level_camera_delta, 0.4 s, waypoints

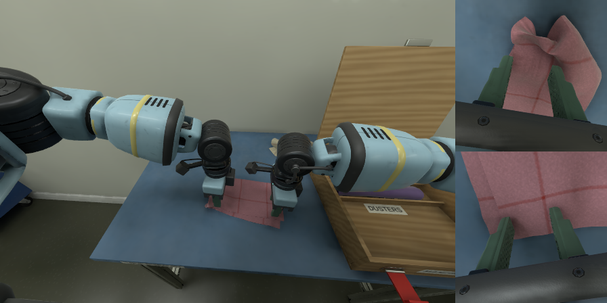R 141 423 231, 1 100 0, 15 0 99, 41. L -26 406 251, 0 100 -1, 15 1 99, 40. Base. Head 5 42. Camera 450, 0 67 74, 100 0 0

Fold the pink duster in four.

R499509500 L502520508504499500500 E500500
